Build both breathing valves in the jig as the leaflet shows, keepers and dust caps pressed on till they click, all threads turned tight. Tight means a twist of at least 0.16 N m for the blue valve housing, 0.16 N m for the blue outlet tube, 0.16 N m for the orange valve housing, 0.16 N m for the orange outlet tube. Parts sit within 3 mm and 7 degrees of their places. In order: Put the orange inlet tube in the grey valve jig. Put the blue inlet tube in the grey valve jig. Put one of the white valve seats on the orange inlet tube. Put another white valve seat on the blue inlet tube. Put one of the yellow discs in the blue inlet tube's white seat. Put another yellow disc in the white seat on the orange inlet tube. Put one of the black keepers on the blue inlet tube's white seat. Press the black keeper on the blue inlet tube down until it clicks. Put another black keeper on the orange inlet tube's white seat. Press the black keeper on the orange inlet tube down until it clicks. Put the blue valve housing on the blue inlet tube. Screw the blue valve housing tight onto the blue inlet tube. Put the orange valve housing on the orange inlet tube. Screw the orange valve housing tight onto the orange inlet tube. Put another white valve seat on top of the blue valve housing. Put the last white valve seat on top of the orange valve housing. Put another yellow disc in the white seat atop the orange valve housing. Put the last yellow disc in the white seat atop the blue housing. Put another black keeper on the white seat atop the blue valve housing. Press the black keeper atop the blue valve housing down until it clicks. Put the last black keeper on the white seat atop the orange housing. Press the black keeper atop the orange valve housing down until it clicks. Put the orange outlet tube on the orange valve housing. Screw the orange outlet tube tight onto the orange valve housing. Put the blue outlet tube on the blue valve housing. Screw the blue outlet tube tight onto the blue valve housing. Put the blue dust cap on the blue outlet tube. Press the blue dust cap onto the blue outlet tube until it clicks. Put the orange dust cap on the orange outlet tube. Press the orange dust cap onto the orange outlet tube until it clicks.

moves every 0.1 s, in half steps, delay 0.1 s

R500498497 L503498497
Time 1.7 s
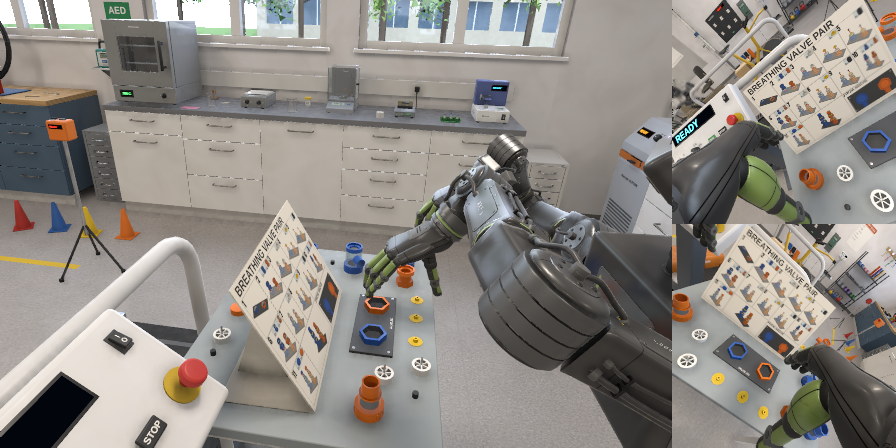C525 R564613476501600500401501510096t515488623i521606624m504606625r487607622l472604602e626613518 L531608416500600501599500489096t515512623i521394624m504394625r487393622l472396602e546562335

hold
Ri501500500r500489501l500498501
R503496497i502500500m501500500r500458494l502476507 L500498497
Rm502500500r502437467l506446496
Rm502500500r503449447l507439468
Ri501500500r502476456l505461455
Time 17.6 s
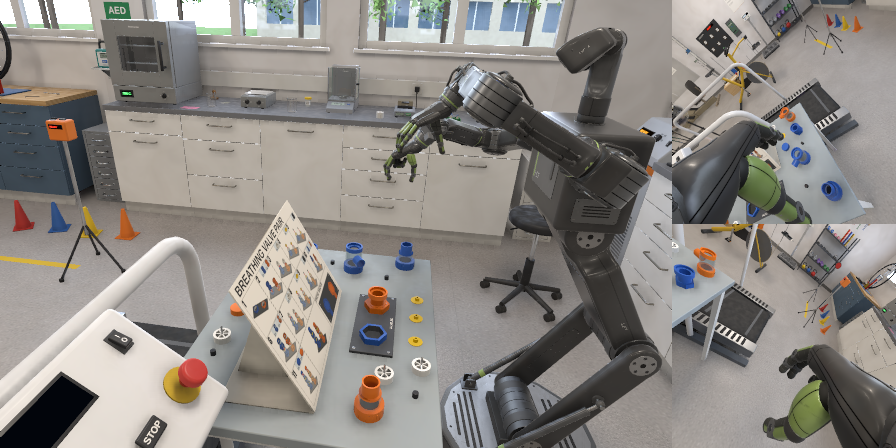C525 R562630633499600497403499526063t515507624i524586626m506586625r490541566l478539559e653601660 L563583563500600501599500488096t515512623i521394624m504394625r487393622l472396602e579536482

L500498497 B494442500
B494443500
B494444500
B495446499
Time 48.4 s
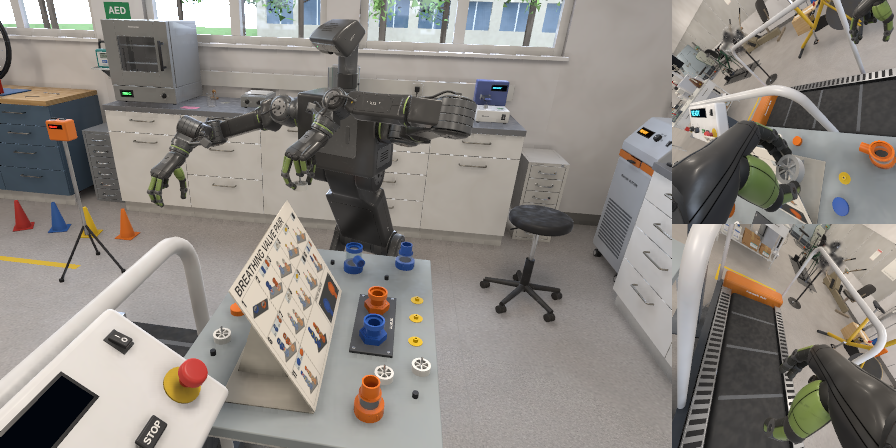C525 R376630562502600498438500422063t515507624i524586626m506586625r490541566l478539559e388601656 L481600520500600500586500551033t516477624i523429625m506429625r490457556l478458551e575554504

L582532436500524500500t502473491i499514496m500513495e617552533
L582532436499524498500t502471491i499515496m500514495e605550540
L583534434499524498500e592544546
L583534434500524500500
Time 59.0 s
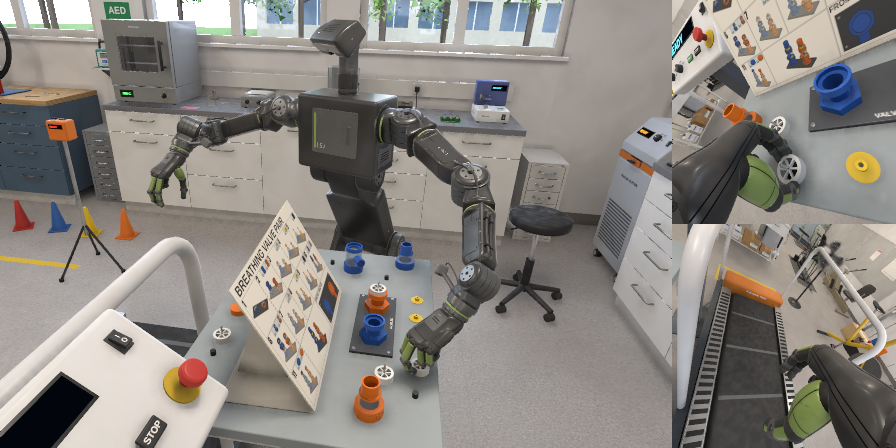C525 R376630562502600498438500422063t515507624i524586626m506586625r490541566l478539559e388601656 L546668432500600500593500536033t515477624i524429625m506430625r491460559l479461554e584592507

L487434516t502475493
L468430531r499499498l500499499
L450440549t502474492i499514497r499499499l500499499
L434458562m500512496
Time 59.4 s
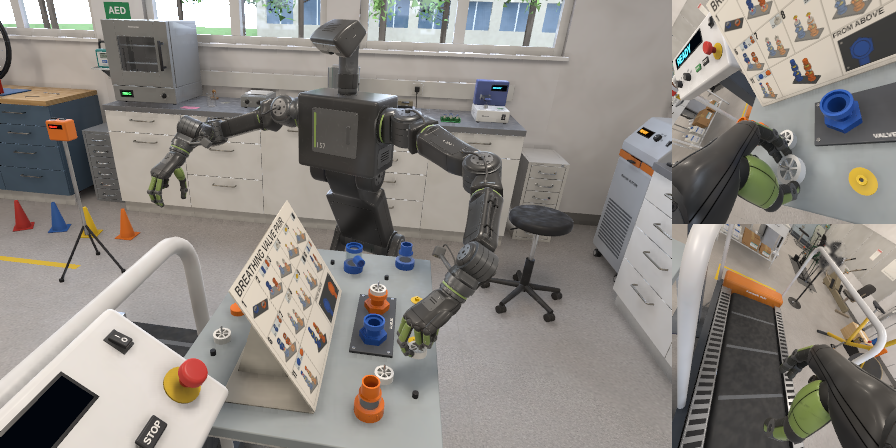C525 R376630562502600498438500422063t515507624i524586626m506586625r490541566l478539559e388601656 L542654436500600499593500536033t515477624i524429625m506430625r490459557l479460552e593582509

L428466567t503472491i498515496m500513495r500498499l500499499
L430470563e512474505
L447488549501500502500e504480502
L465508533
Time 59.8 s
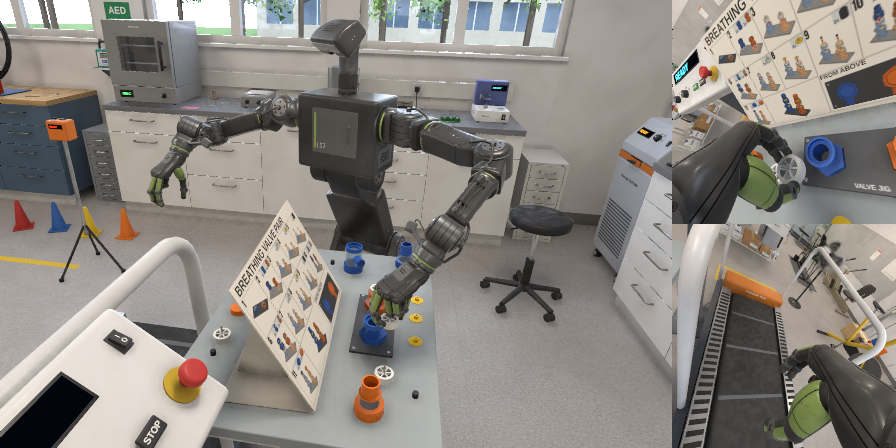C525 R376630562502600498438500422063t515507624i524586626m506586625r490541566l478539559e388602656 L527648450500600499593500536032t515477624i524429625m506430625r490457556l478458551e597577511

L482510520
hold
hold
hold
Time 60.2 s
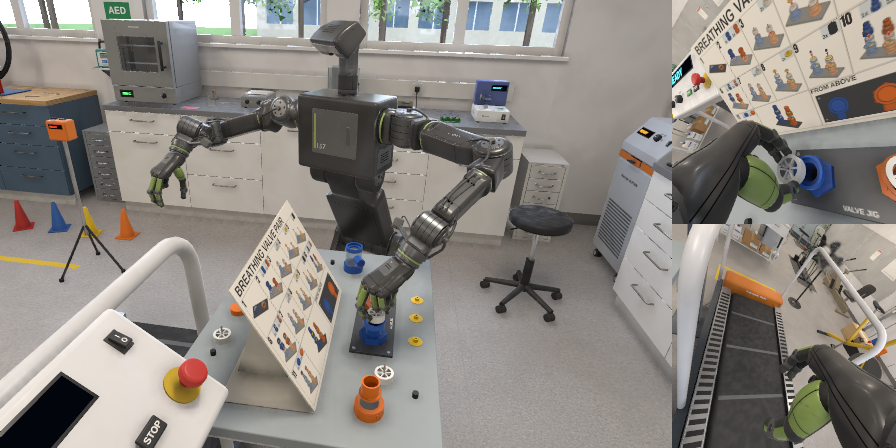C525 R376630562502600498438499422063t515507624i524586626m506586625r490541566l478539559e388602656 L523649453500600500593500536032t515477624i523429625m506430625r490457556l478458551e596577511

L502504512497500500500
L499510521495500497500
L498512520493500495500
L499510514492500496500
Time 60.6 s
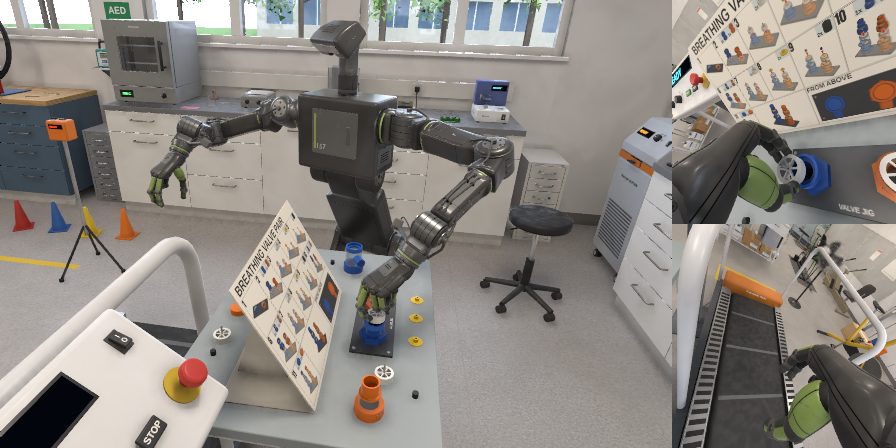C525 R376630562502600498438499422063t515507624i524586626m506586625r490541566l478539559e388602656 L523651455501600497593500536032t515477624i523429625m506430625r490457556l478458551e598577512

L499510508
L499506506
L499504506
hold
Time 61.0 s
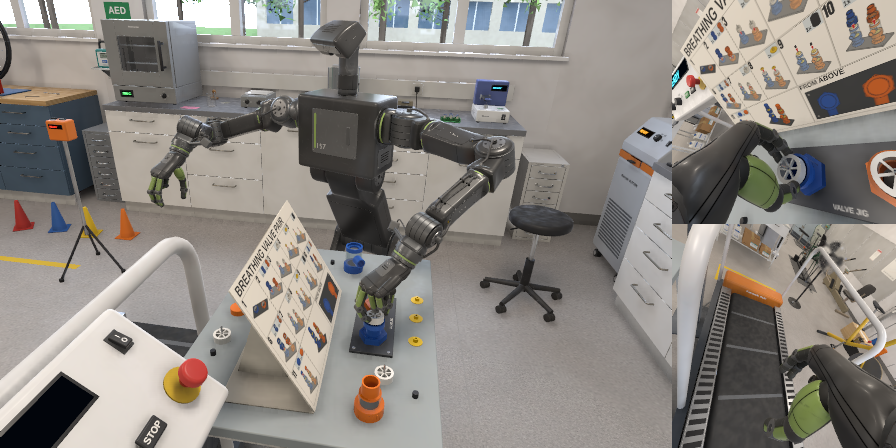C525 R376630562502600498438500422063t515507624i524586626m506586625r490541566l478539559e388602656 L523653456503600494593500536032t515477624i523429625m506430625r490457556l478458551e598577512

L501502502507500502500
L503502497514500504500
L502506496512500505500
L502510499508500504500
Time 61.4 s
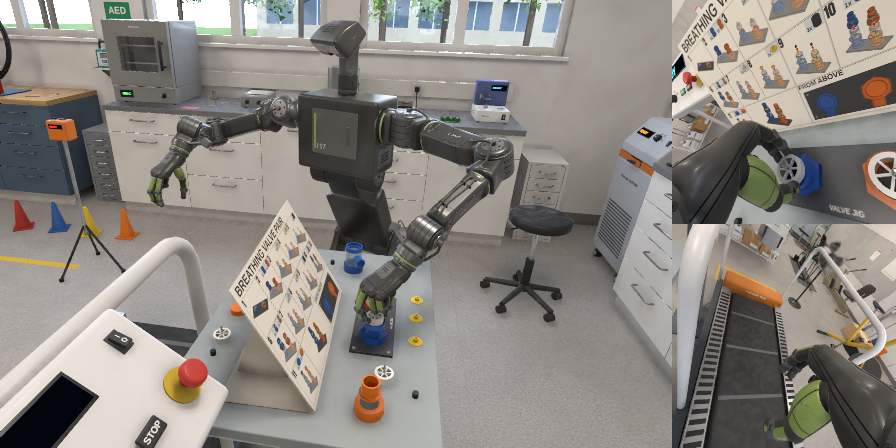C525 R376630562502600498438499422063t515507624i524586626m506586625r490541566l478539559e388602656 L523654456500600500593499536032t516477624i523429625m506430625r490457556l478458551e597578511

L503514500t501472491
L504520502500500500500
hold
hold
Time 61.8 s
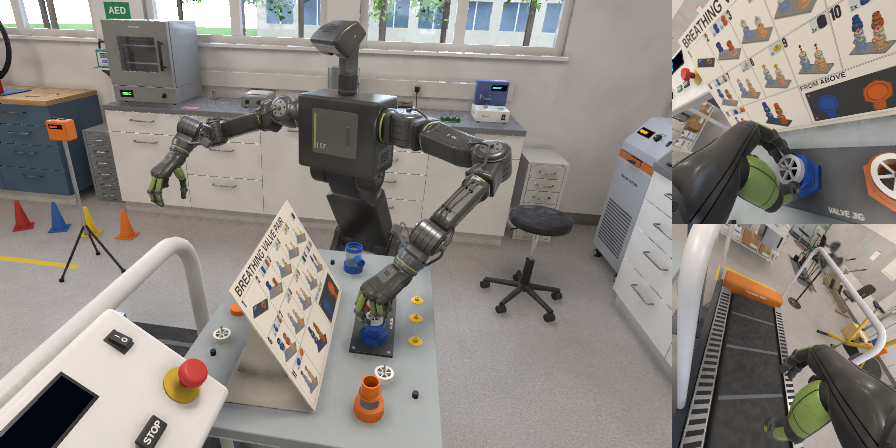C525 R376630562502600498438499422063t515507624i524586626m506586625r490541566l478539559e388602656 L523655456499600502593501536032t515478624i523430625m506431624r490457556l478458551e596579511

L504516502
hold
L504514502t503465487i498517495m500514495
L504508502t505451476i497525491m500522491
L504500502t504460484i498520494m500517494
Lt501486497i499507499m499506498
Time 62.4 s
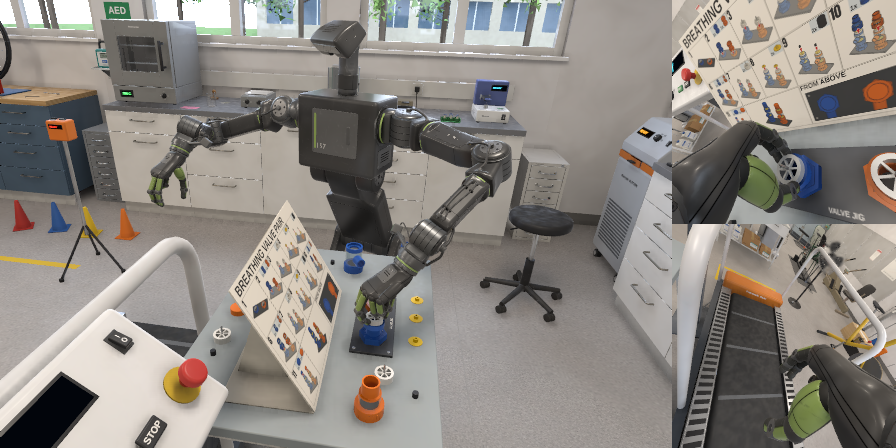C525 R376630562502600498438500422063t515507624i524586626m506586625r490541566l478539559e388602656 L523655456499600503593500536032t515477624i523430625m507431625r490457556l478458551e596579511

L503500503t500502500i500499500m499499500
Lt500504500i500497500m499497500
Lt500505500i500496500m500496500
hold
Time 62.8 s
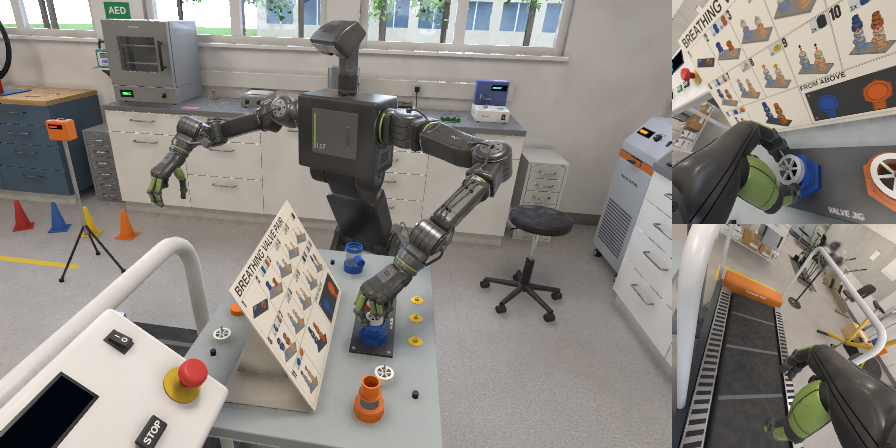C525 R376630562502600498438500422063t515507624i524586626m506586625r490541566l478539559e388602656 L523655456499600503593500536039t515481624i524427625m506428624r490457556l478458551e596579511

hold
Lm500498500
L501496502t500499500i500502500m500499500
L498482501497500500500
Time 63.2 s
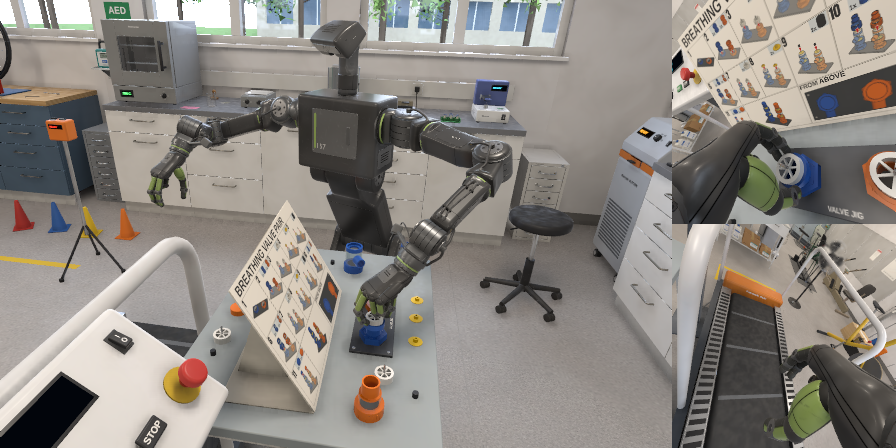C525 R376630562502600498438499422063t515507624i524586626m506586625r490541566l478539559e388602656 L523655456499600503593500536042t515483624i524425625m506426624r490457556l478458551e597579511

L496470501494500499500i500501500r500501502l500501501
L497476503r500500503l500500503
Lt500499500m500500501r500501504l500501503
Li500499500r500503504l501502506
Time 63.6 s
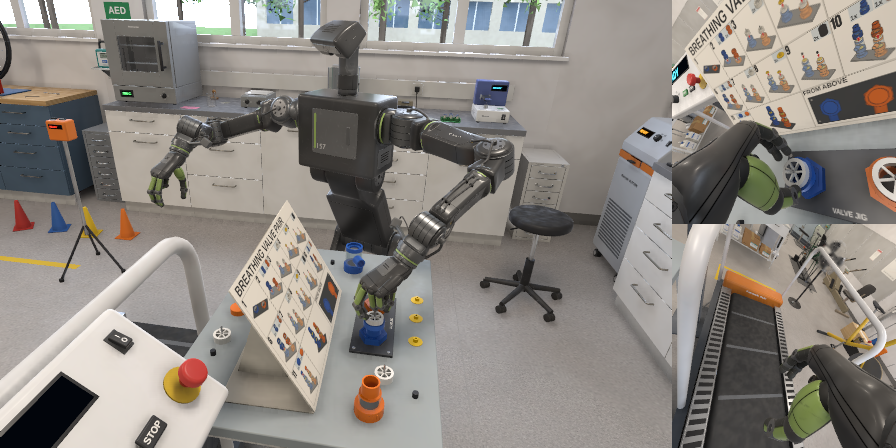C525 R376630562502600498438499422063t515507624i524586626m506586625r490541566l478539559e388602656 L523651456500600500593500536041t515482624i524427625m506426625r490458559l478459553e598578512

Lt500495500i500505500m500504501r500502507l501502506
Lt500495500i500505500l501501505
Lt500495500i500505500m500505500
Lt500496500i500503500m500504500
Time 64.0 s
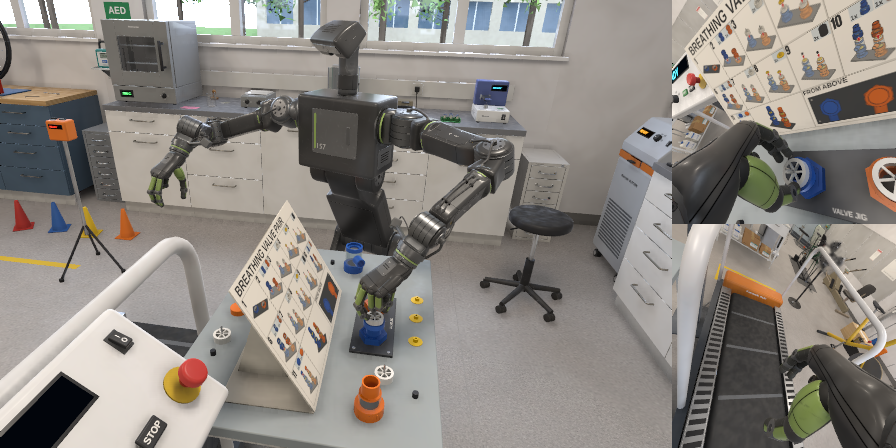C525 R376630562502600498438500422063t515507624i524586626m506586625r490541566l478539559e388602656 L523651456500600500593500536032t515477624i524431625m506430625r490460565l479461559e598578512

Lm500502499
Lt501484496i499508498m500508497r500500498l500500498
Lt500495499i500503499m500503499r500499500l500500499
L501502502t501486496i499507498m500507498r500500498l500500498
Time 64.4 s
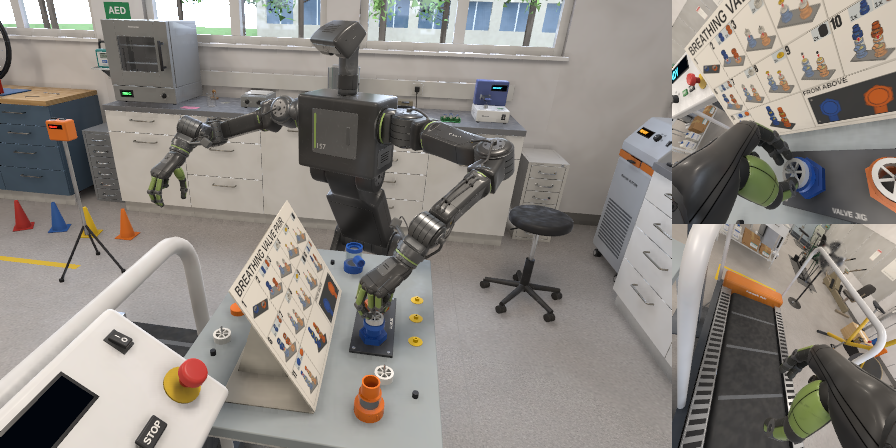C525 R376630562502600498438500422063t515507624i524586626m506586625r490541566l478539559e388602656 L523651456500600500593500536015t515466622i523437624m506437623r490460565l479461558e598578512

L501506502t500507502i501496501m500496502r500500502l500500501
L501508502
L501508502
L501512502t499505501i500496501
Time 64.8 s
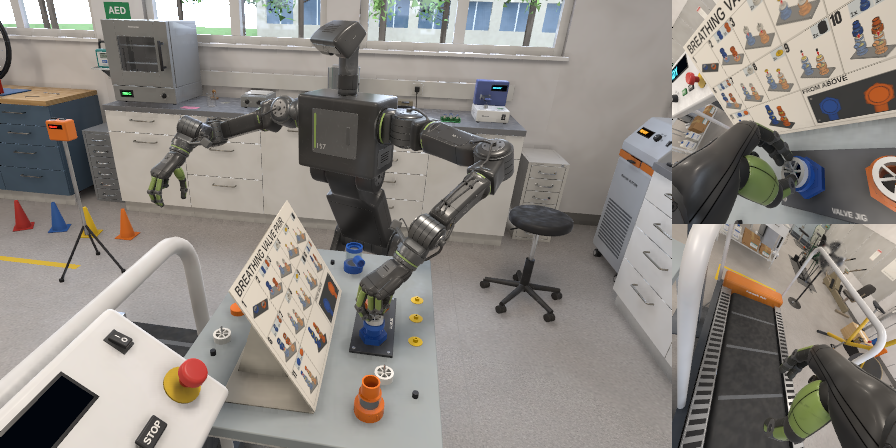C525 R376630562502600498438499422063t515507624i524586626m506586625r490541566l478539559e388602656 L522652456499600500593501537021t516470624i524434625m506433625r490460566l478461559e597578511

L503518503t499505501i500499500
L503520503t499505501
L505522503t499505501
L505524503
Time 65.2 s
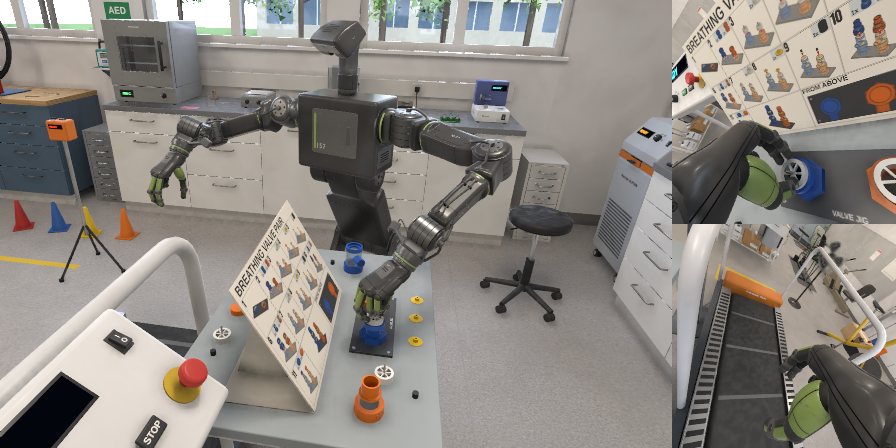C525 R376630562502600498438499422063t515507624i524586626m506586625r490541566l478539559e388602656 L522653456499600500593501537025t515472624i524433625m506433625r490460566l478461559e597579511

hold
L508524504t499504502
hold
L508522504
L508512504e500496500
L508498504500500500500
